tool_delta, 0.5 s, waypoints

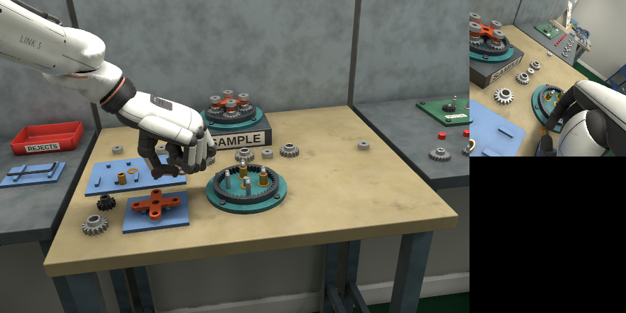R -122 398 678, 2 100 6, 99 -3 13, 2, tips 24 50 154, 25 83 157, 9 63 93, -15 59 82, -31 59 75. Base. Camera 1289, -3 47 88, 100 6 0

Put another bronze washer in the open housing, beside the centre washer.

R452605474499493506498t501505498i501495498m500501498r500501498l500501498 B500500500
